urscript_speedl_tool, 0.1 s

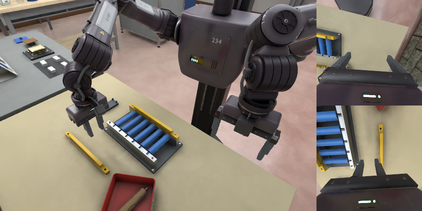R -207 473 410, 1 100 0, -66 0 -75, 32. L 206 385 292, 0 100 0, 81 0 -58, 110. Base. Camera 570, 1 66 75, 100 -1 0

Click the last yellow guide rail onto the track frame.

speedl(in_tool([-0.057, 0.133, 0.051, 0.00, 0.00, 0.00]), a=5) # right
rq_move(181) # right
speedl(in_tool([0.000, 0.000, 0.000, 0.00, 0.00, 0.00]), a=5) # left
rq_move(0) # left
set_base([0.000, 0.000, 0.00])
